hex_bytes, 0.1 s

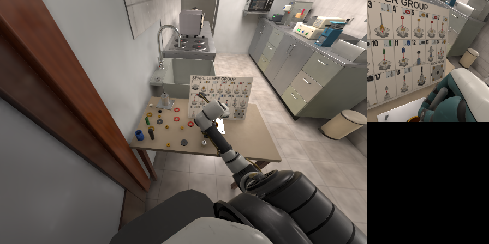R 204 516 519, -5 95 32, 80 -15 58, 0, tips 17 41 124, 17 52 125, 6 45 63, -10 43 56, -22 42 51. Base. Head -29 46. Camera 671, 1 75 67, 100 -2 0

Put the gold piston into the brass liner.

7FD8017FB800800800FFF800800800800800800800800800800800800800800800800800800800800
